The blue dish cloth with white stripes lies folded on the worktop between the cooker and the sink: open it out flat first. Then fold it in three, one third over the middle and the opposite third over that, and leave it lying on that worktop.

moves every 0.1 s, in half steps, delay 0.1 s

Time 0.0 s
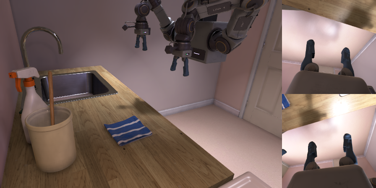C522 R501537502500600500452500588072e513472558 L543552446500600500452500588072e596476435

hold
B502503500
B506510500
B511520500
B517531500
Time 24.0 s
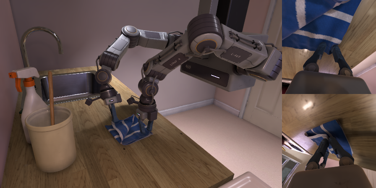C522 R478597417530588463472545585001e486520486 L509602411500600500581500558015e545505387

L500456500
L501466502
hold
L500492500
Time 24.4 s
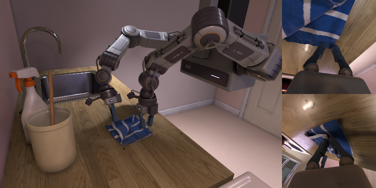C522 R478597417530588463472545585001e486520486 L509596411500600500581500558015e547501386

hold
hold
hold
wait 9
L499510498
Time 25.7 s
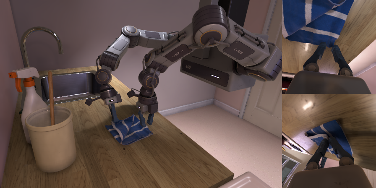C522 R478597417530588463472545585001e486520486 L509596411500600500581500558015e547501386

L496520498500502500500
L495532496
L494538495
L495536496
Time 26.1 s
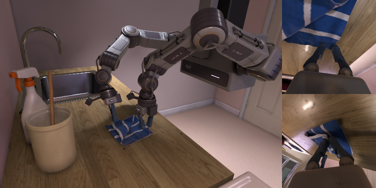C522 R478597417530588463472545585001e486520486 L509599411501600500582499558015e545504387

L499532498
L499526498
L500520500
L500512500
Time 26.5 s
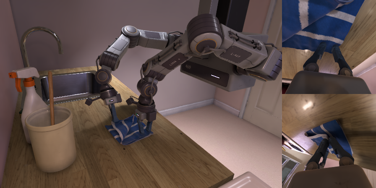C522 R478597417530588463472545585001e486520486 L508604411501600500582499558015e544507387

hold
L500506500501502502493
L500506500501502502493
L500506500498500501493
L500504500498500501495
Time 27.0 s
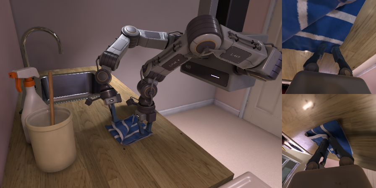C522 R478597417530588463472545585001e486520486 L508604411500600501582500557007e544507387

L500504500
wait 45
L500502500
L500498500e500504493
L500494500
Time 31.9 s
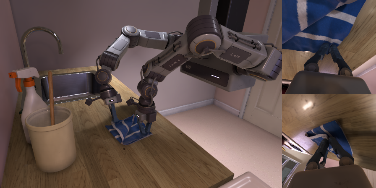C522 R478597417530588463472545585001e486520486 L508604411500600500582500557003e544507387

L500488500
L500486500
L500488500
hold
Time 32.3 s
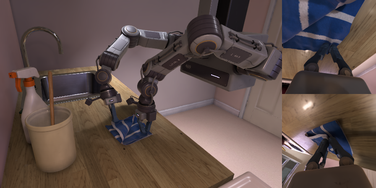C522 R478597417530588463472545585001e486520486 L508603411500600500582500557002e544507386

L500496500
hold
hold
hold
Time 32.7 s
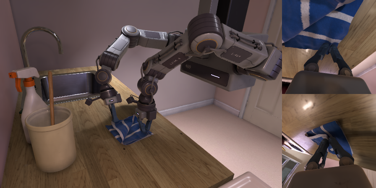C522 R478597417530588463472545585001e486520486 L508602411500600500582500557002e544506386

L500504500
L500510500
L500514500
L500516500500500500517
hold
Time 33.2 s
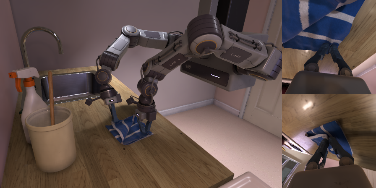C522 R478597417530588463472545585001e486520486 L508603411500600500582500557002e544507386

hold
hold
hold
hold
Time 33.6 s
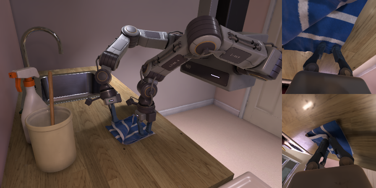C522 R478597417530588463472545585001e486520486 L508604410500600500582500557018e544508386

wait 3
L503496500
L503488500500500500491
L503476500500500500491
L500468500500500500493
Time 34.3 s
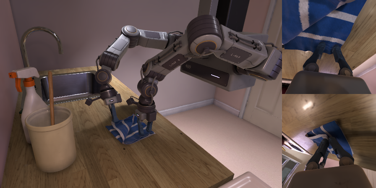C522 R478597417530588463472545585001e486520486 L508603411500600500582500557018e544507386

L500472500
hold
hold
hold
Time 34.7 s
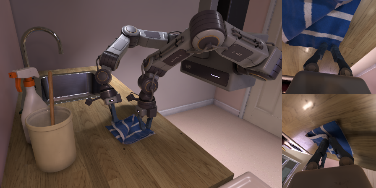C522 R478597417530588463472545585001e486520486 L508599411500600500582500557009e545504386

hold
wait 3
L505504506
L512508513500498500500
L519512519
